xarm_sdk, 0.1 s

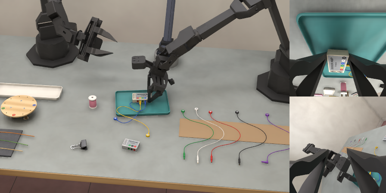R 311 -127 231, 27 96 -2, 63 -19 -75, 38. L 272 -8 21, 9 -36 -93, 97 25 0, 39. Camera 1563 288 1005, -78 -19 -60, -24 97 1
right.set_servo_cartesian([311.4, -126.6, 231.1, -91.2, -41.3, -14.9])
right.set_gripper_position(487)
left.set_servo_cartesian([272.2, -7.7, 20.6, -179.8, 21.9, 104.9])
left.set_gripper_position(507)

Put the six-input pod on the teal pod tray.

right.set_servo_cartesian([311.5, -126.5, 230.9, -91.2, -41.3, -14.9])
left.set_servo_cartesian([272.3, -6.6, 20.3, -179.9, 21.8, 104.2])
left.set_gripper_position(378)
